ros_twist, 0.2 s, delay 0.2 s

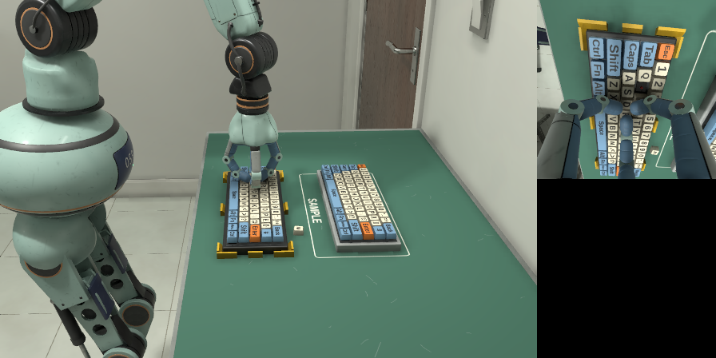R 384 -187 42, 0 0 -100, 90 -43 0, 13, tips 0 -14 133, 12 7 133, -12 7 132. Base. Camera 380 -1203 540, 3 90 -43, 100 -3 0

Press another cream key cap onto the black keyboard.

twist: {linear: {x: 0.001, y: 0.008, z: 0.000}, angular: {x: 0.00, y: 0.00, z: 0.00}}
gripper: {position: 0.000}
thumb: {thumb_x: 0.000, thumb_y: 0.018, thumb_z: 0.000}
index: {index_x: -0.013, index_y: -0.009, index_z: 0.001}
middle: {middle_x: 0.016, middle_y: -0.013, middle_z: 0.001}
cmd_vel: {linear: {x: 0.000, y: 0.000}, angular: {z: 0.00}}
